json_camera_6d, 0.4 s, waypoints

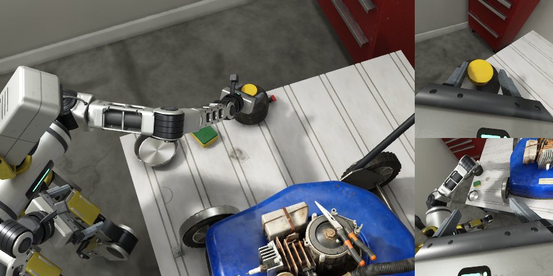R -291 162 1444, 49 -20 85, 69 68 -24, 110. L 147 -157 2125, 47 -33 82, 86 39 -33, 68. Camera 1823, -7 -55 -83
{"right": {"position": [-0.291, 0.162, 1.444], "rotation": [0.535, -0.703, -0.469, 0.691, 0.683, -0.236], "gripper": 0.110}, "left": {"position": [0.147, -0.157, 2.125], "rotation": [0.207, -0.858, -0.471, 0.858, 0.391, -0.335], "gripper": 0.068}}

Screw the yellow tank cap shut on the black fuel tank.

{"right": {"position": [-0.291, 0.162, 1.444], "rotation": [0.535, -0.703, -0.469, 0.691, 0.683, -0.236], "gripper": 0.110}, "left": {"position": [0.147, -0.156, 2.123], "rotation": [0.004, -0.910, -0.414, 0.991, 0.060, -0.123], "gripper": 0.068}}
